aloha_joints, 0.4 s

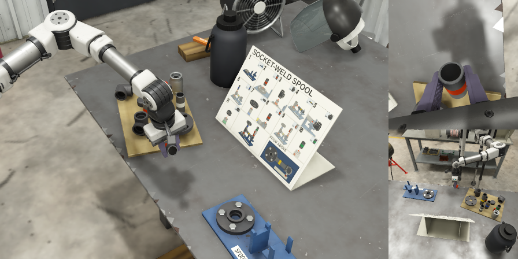R joints -17 101 100 103 91 78 14, 696 -272 110, 16 2 -99, -97 17 -16, 32. Torso joints 616. Base. Camera 118 -1069 1045, 48 58 -66, 76 -65 -1
[-0.301, 1.767, 1.746, 1.801, 1.582, 1.362, 0.240, 0.29, 0.616, 0.000, 0.000, 0.000]

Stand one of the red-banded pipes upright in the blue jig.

[-0.265, 1.564, 1.628, 1.716, 1.695, 0.982, 0.089, 0.00, 0.616, 0.000, 0.000, 0.000]
